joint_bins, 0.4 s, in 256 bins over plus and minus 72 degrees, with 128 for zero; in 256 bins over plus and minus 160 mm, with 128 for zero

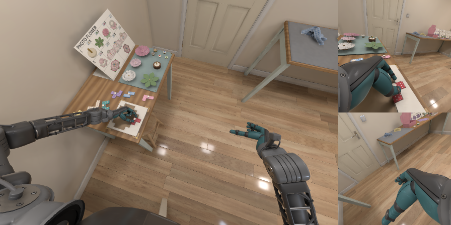R joints -10 44 -2 141 25 -79 107, 451 -247 1047, 40 60 -69, 60 -74 -30, 96, tips 15 -12 123, 21 106 124, 4 106 125, -13 107 122. L joints 24 75 -73 94 -3 20 111, 410 321 822, -8 -67 -74, -99 14 -2, 11, tips 16 -29 125, 15 -66 126, 6 -43 73, -10 -40 65. Torso joints 596. Base. Camera 215 17 1576, 37 12 -92, 30 -95 0

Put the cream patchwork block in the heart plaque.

128 128 128 128 128 128 128 255 128 128 128 128 128 128 128 128 128 128 128 128 128 135 133 143 139 119 134 30 127 128 128 128 128 128 128 128 129 128 128 128 128 128 128 128
